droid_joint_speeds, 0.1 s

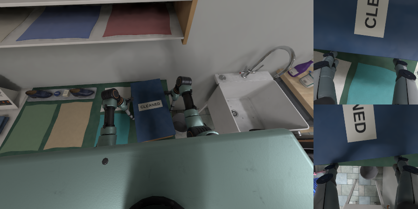R joints 14 -5 82 12 -97 0, 490 -136 118, -3 29 -96, 100 4 -2, 126, tips 0 -75 146, 12 74 147, -12 74 147. L joints 5 -3 92 14 -96 13, 455 151 116, 3 -30 -96, -98 -19 3, 126, tips 0 75 145, 12 -74 147, -12 -74 147. Torso joints 914. Base. Head -6 63. Camera 117 -6 835, 45 -4 -89, -10 -100 0

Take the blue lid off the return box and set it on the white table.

[0.02, -0.01, 0.10, 0.00, -0.12, 0.03, 0.00, 0.000, 0.000, 0.000, 0.000, 0.000, 0.000, 0.000, 0.000, 0.000, -0.01, 0.02, 0.16, 0.03, -0.14, 0.04, 0.00, 0.000, 0.000, 0.000, 0.000, 0.000, 0.000, 0.000, 0.000, 0.000, 0.000, 0.000, 0.000, 0.00, 0.00, 0.00]
